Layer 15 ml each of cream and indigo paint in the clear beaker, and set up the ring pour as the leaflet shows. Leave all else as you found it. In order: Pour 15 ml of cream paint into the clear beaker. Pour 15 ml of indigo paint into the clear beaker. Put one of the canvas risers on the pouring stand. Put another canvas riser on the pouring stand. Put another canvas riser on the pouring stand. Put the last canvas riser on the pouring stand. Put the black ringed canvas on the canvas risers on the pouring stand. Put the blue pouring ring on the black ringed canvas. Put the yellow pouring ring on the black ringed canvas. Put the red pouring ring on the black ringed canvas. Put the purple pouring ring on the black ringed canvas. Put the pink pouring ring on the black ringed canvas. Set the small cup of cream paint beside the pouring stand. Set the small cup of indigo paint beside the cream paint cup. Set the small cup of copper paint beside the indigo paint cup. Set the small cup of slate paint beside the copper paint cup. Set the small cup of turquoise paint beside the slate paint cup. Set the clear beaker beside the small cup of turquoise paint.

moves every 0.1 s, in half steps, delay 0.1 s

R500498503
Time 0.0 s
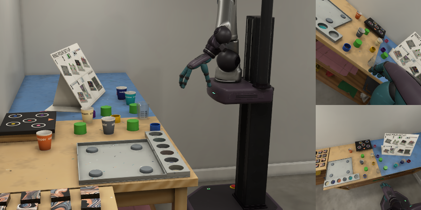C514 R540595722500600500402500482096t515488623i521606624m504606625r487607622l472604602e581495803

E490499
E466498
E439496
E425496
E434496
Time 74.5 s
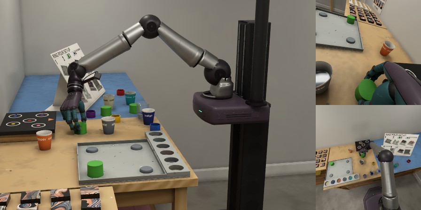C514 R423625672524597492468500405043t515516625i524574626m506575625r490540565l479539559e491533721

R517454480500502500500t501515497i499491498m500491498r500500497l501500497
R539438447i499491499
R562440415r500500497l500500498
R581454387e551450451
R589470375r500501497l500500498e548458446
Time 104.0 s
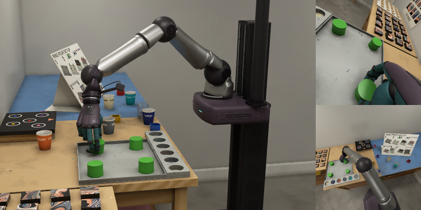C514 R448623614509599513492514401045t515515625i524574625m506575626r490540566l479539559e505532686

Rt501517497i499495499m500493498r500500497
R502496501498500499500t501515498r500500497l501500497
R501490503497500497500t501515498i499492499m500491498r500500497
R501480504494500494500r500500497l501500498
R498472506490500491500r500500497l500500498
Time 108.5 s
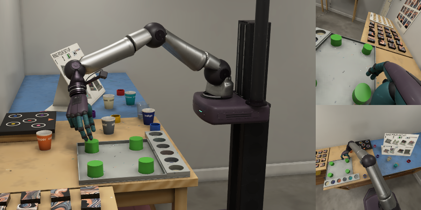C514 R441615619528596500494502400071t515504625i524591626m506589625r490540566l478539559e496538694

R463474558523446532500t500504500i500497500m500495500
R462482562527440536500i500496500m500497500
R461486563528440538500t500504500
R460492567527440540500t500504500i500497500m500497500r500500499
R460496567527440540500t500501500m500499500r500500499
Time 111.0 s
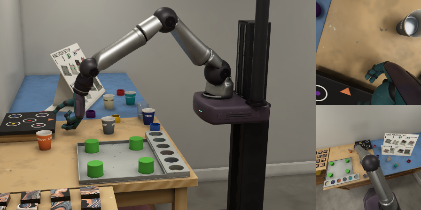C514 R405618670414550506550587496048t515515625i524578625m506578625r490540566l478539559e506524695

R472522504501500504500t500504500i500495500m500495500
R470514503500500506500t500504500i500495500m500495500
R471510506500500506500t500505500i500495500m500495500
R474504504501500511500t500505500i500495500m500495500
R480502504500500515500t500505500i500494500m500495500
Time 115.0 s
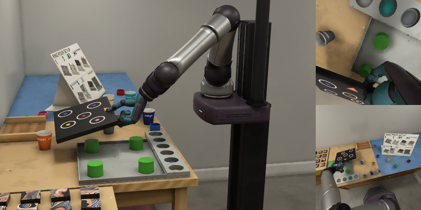C514 R462598616401515507515599502009t511534624i523557624m507559625r489542556l478542551e562521665

R606510416e541538469
R600516420502500501500e537542468
R591520428t508538480i497487494e531544468
R570526444e523542472
R549528463500500500500t511538480m494479489e516536476
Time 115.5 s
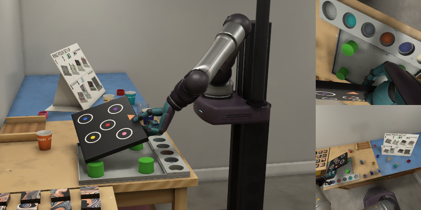C514 R484601598401516507516599504008t509534623i524556624m511560626r489542556l478542551e570529659

R524520482
hold
R502500501
hold
hold
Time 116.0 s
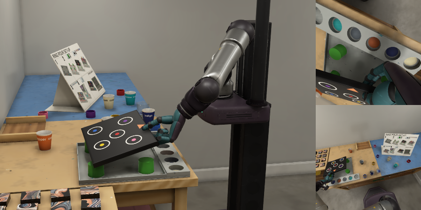C514 R490605593402516507516599504009t512534624i524557624m508560625r489542556l478542551e572533656

R501504504497502501500t510538480
R501508504495504503500
R501508504493506502500
R499506502492506504500
R499502502491508503500
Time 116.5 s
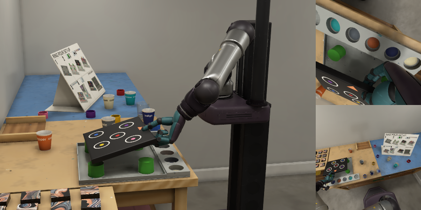C514 R490606593402516509516599501010t515534624i524558625m508559625r489542556l478542551e573533656

R499502502491508503500
R501502503489508503500
R501504503491508503500
R502506501491508503500
R502508501493506502500
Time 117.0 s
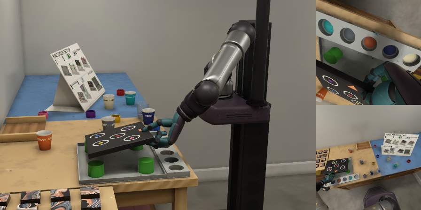C514 R490607593402515513514599493010t515534624i524558625m508559625r489542556l478542551e574534655

R501512503493504502500
R501516503
hold
R499506502500500500500
hold
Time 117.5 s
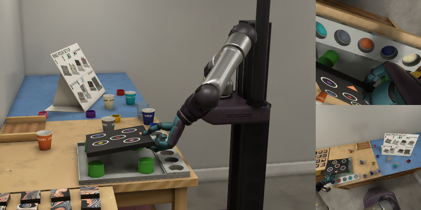C514 R490610593402514516513599489009t515534624i524558625m508559625r489542556l478542551e574536654

hold
hold
R501498503499500497500t506530487i498488495m497484492
R501500503500500492500t502511497i499496499m499494498
R497502503500500481500t500499500i500501500m500501500
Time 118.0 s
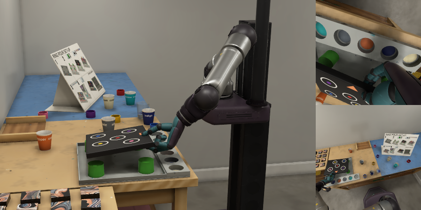C514 R490611593402515516513599489010t515534624i524558625m508559625r489542556l478542551e574536654

R494506505501498469500t500497500i500503500m501503500
R492512504502498461500t501495499i500505499m501504499
R491518501503496457500t501484500i501518500m500515499r500500503l500498503
R491522503503496457500t500486500i500516500m500517498r500499504l500499503
R491522501499496462500t500491500m499514498r501498507l500499504
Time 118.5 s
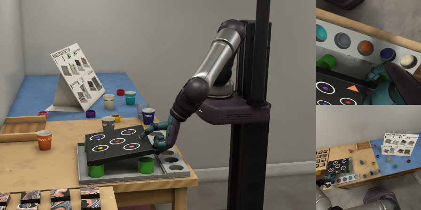C514 R489614593408535515534593491026t515526624i524567625m509568626r489542557l478542552e563532656

R492518504499498470500t500498500i499502500m497507498r500500504
R497512503498500479500m497500500r500501504l501498504
R502506507498500485500i500497500m499495501r500500503
R513500506498500487500m500495502l501499503
R529492509497500491500m500496501r500499502
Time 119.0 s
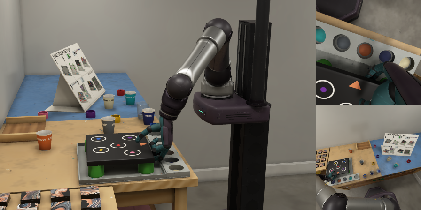C514 R488618593417555514554584491045t515518624i524577625m506579624r490541564l478539558e552532657

R541486511498500493500
R543472511e525478514
R539458510e527476515
R531440508e522474517
R523432507e515474519
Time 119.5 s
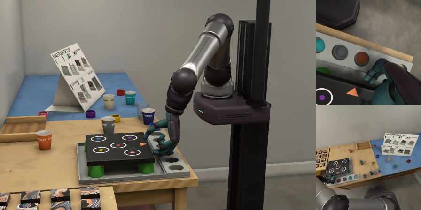C514 R495616595420559513558581491042t515518624i524575625m506575625r490540566l479539559e555527660

R513446504
hold
hold
hold
hold
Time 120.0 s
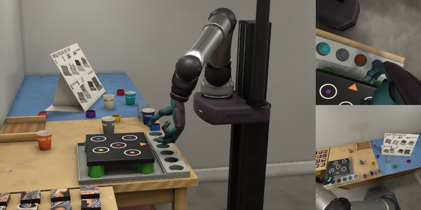C514 R498606595420559513558581491042t515518624i524575625m506575625r490540566l479539559e557523664

hold
R500500534497504497500t500494500i500507500m500507500
R500504567494510492500t500484500i500517500m500517500
R497504612484524478500
R495506639475538465500i500509500
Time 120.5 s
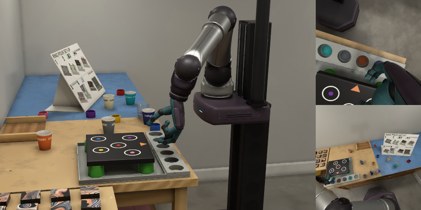C514 R498606598421560513559580490050t515515624i524579625m506579625r490540566l479539559e557520666

R493506657469548457500e465422613
R493508663466552454500e468430618
R495508666466552454500e470440618
R494510668464554453500e470452616
R493510670466554454500e476464606
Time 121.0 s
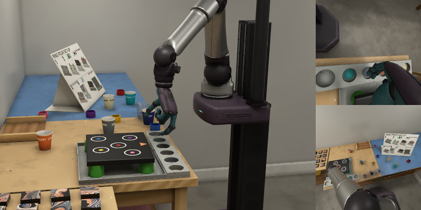C514 R498609629445581520569557456075t515502624i524592625m506592625r490540566l479539559e550504690

R492512669467552452500e480476590
R493512665466550454500e478484571
R493512657467548456500
R495508630473542464500
R496508599481532473500
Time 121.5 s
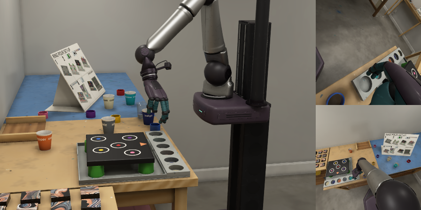C514 R497612668487599508555514418075t515502624i524592625m506592625r490540566l479539559e545498710

R499504558488518484500
hold
hold
hold
hold
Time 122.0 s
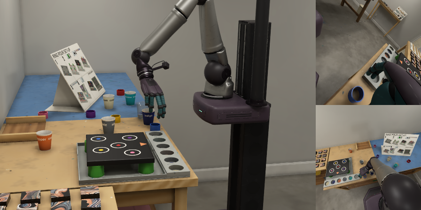C514 R497613680500600499544499410075t515502624i524592625m506592625r490540566l479539559e541498713

hold
hold
R499500502
hold
hold
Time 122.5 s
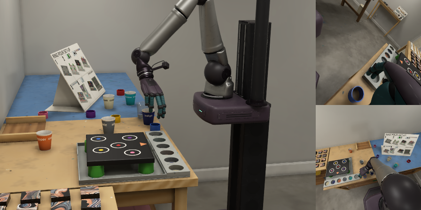C514 R497613680500600500544500410075t515502624i524592625m506592625r490540566l479539559e541498713

R501500503
hold
hold
R501518503t500506500i500494500m500489500
R501538503
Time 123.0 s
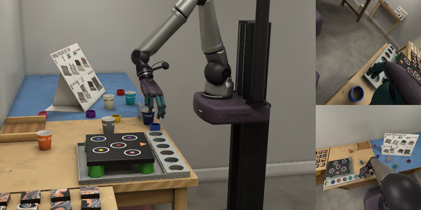C514 R497614680500600500544500410075t515502624i524592625m506592625r490540566l479539559e541498712

R501556503t500506500i500494500m500495500
R501560503t500505500i500494500m500498500
R503554503t500505500
R503542503500500500500i500498500m500497500r500500499
Ri500499500m500499500r500499500
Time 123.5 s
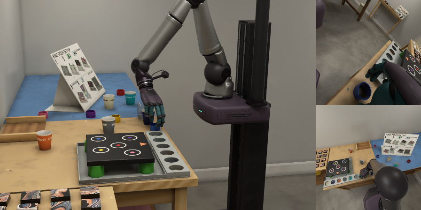C514 R497624681500600500544500410057t515510624i524582625m506582625r490540566l479539559e533502708

R502508501t500504500i500497500m500498500r500500499
Rt500501500i500499500m500501500r500500501
R501500503r500500501
Rr500500501
Rt500505500i500495500m500495500
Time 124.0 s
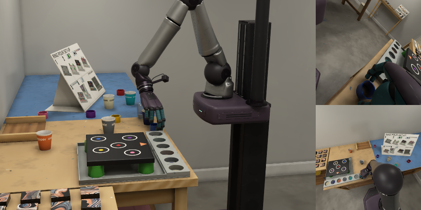C514 R497627680500600500544500410052t515513624i524580625m506581625r490540566l479539560e531503707

Rt500505500r500500499
Ri500495500m500495500
Rt500504500i500495500m500495500
Rt500504500m500495500
Ri500495500m500495500
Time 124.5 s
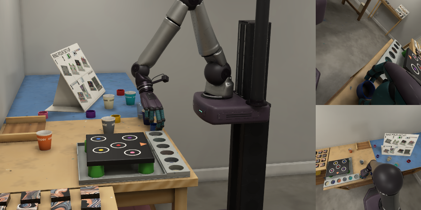C514 R497627681500600500544500410041t515518624i524574625m506575625r490540566l479539560e530503707

Rt500499500i500496500m501500500
Rt500501500i499500500m500499500
Rt500506499i499500500m500498499l500500499
Rt501511498i499498499m500495498r500500497l500500498
R500494500t501512498i500495499m500494498l501500497
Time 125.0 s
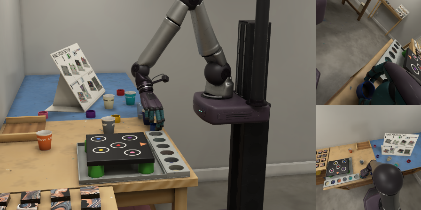C514 R497627681500600500544500410038t515519624i523572625m506572625r490540566l479539559e530503707

R495474494r500500497
R488452484500498500500i500495499r500500497l501501497
R469432459r500500497e532490497
R449426430r500500497l500500498e520498483
R430436401r500500497l500500498
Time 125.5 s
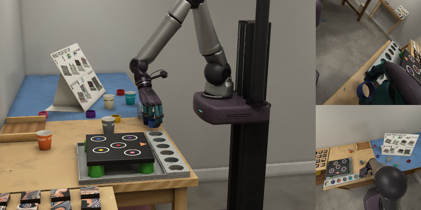C514 R495621678500600500544500410036t515521624i524571625m506572625r490540561l479540555e534502708

R419452385
R413464377r500501498l500501498
R411470376
R411470374
R413470377r499501499l500501499e447558435
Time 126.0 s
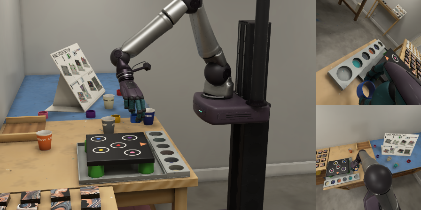C514 R477610653501600501545500410036t515521624i524571625m506572625r490541558l479541552e529507699

R413470375
R413474377
R416480380t500511498m500494499r500501499
R421488390
R438502416
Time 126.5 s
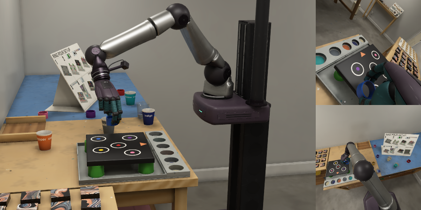C514 R460605628501600501545500411036t515521624i524571625m506572625r490541557l478542551e516522685

R457516443
R479516473
hold
hold
hold
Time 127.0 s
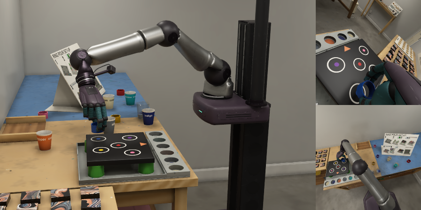C514 R449606613501600500545500410036t515521624i524571625m506572625r490542556l478542551e507536679

R503510505497500501500
R505522506497500503500
R504532508
R503530505
R501524503
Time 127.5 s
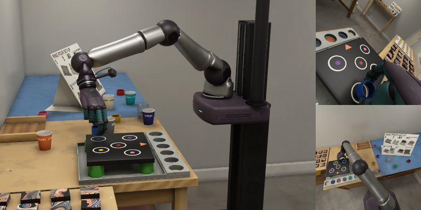C514 R449609613499600499544499410036t515521624i524571625m506572625r490542556l478542551e508535680

R501518503
R501510503e502508492
hold
R501500503499500502500
hold
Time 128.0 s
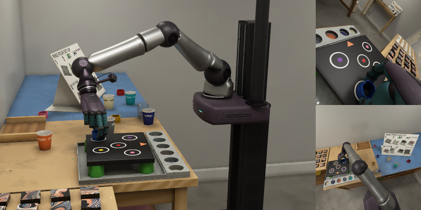C514 R449613613499600499544499410035t515521624i524571625m506572625r490542556l478542551e507536679

hold
Rt501508499i499496500m500495499r500501500
Rt500503500i500499500m500498500
R501498503t500499500i500501500m500501500r500499500
R503494505t500497500i500503500m500503500r500499500
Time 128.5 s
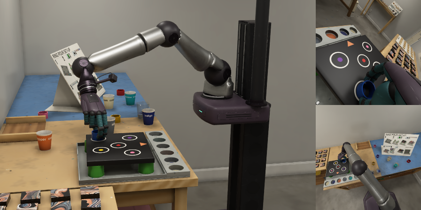C514 R449613613498600499544499410036t515520624i524571625m507572626r490543556l478542551e508536679

R503474511500502500500t500495500i500505500m500505500
R503452524500504500500t500484500i500517500m500517500r500500503l500500503
R504432554500508500500t500484500i500517500m500517500r500499504l500499503
R507428586500514500500r500499507l501498506
R509434620500520500500i500505500
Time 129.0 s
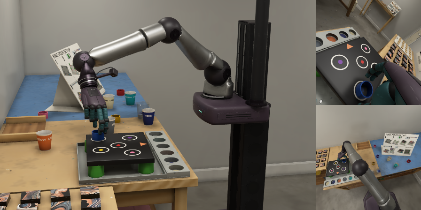C514 R449607617498600499543500410066t515506625i524587626m507588626r490541559l478541553e510531681

R511448641501522498500r500500504l500500503e547418565
R511464654501524498500r500500502l500500502e545428564
R512478659501524498500r500500502e541438563
R511492660501524498500e535448563
R510506662501524498500e528460559
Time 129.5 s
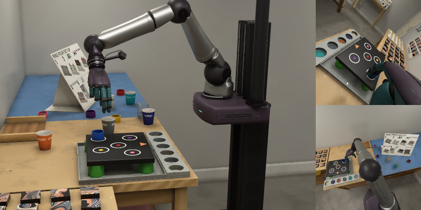C514 R451597646499600499527499404076t515501624i524592626m507592626r490540565l479540559e519514695

R512520659501522498500l500500501e518470552
R512532657503522499500e510480547
R511544652503522499500e500488542
R510552650503524499500e490496539
R509558645501524498500e479502533
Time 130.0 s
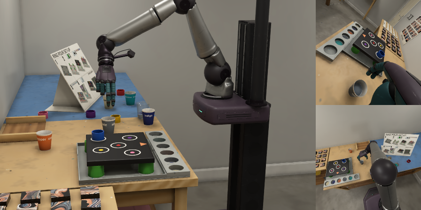C514 R453601680499600499510499400076t515501624i524592626m507592626r490541566l478539560e524507707

R510556637500522500500
R509548612500518500500
R507534584502514501500
R505520550
hold
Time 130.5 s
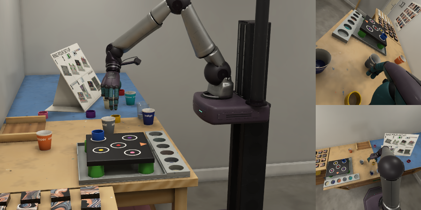C514 R455612706500600499495499400076t515501624i524592626m507592626r490541566l478539560e519508714

R502500507500500500500
hold
R500498500
R500502500t500507500i500495500m500494500
R500518500t500502500i499500500m500499500
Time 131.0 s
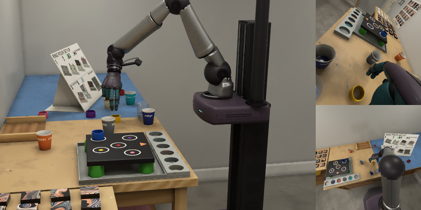C514 R455614710500600500493500400076t515501624i524592626m507592626r490541566l478539560e518508715

R498536499t501507500i499497500m500497499r500500499l501500499
R498552499501500498500t500505500i500496500m500495500r500499500l501500500
R500558500i500496500m500495500
R502552501t500504500i500496500m500495500r500500501e467526492
R504540501i500496500m500496500
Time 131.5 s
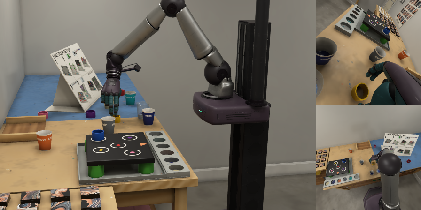C514 R454622710501600500493500400061t515509624i524586626m507585625r490540566l479539560e513511715

R502524501i500496500
R502510501t500503500i500499500r500500499
Rt500508500i500497500m500496500r500500497l500500498
Rt500499500i500499500m499500500r499500500l500499500
Rt500497500m500501500r500500501
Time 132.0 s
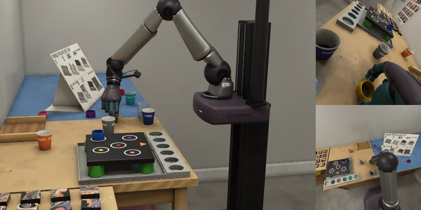C514 R454627710501600500493500400051t515515624i523582626m506580625r490540565l479539559e510514714

Rt500496500l500500501
hold
hold
hold
hold
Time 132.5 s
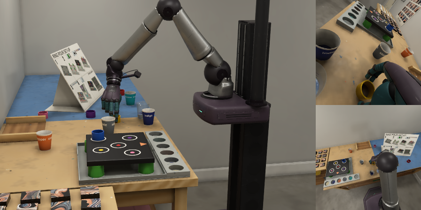C514 R455627710501600500493500400054t515512624i523581626m506581625r490540566l479539560e510514714

Rt500505500i500495500m500495500
hold
Rt500505500i500495500m500495500
Rt500504500i500495500m500495500
Rt500504500i500494500m500495500
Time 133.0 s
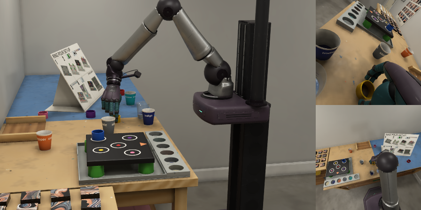C514 R455627710501600500493500400044t515517624i523576626m506576625r490540566l479539560e510514714

Rt500504500i500494500m500495500
Rt500501500i500494500m500495500
Rt500502499i500498499m500499499
Rt500508499i500498499m500498499r500500498l500500499
Rt501513498i500497499m500497499r500500497l500500497
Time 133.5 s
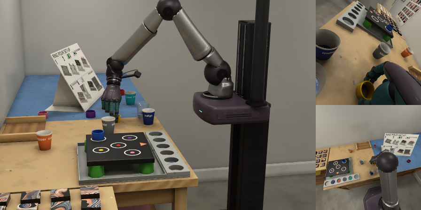C514 R455627710501600500493500400037t515518625i524570626m506571626r490540566l479539560e510514714

R503486499t501513498i499495499m500496499r500500497l501500497
R503462497499500502500i499493499m500494498r500500497
R503428484m500493498r500500497l501501498
R501396463r500500497l500500498
R500386431t501512498r500500497l500500498
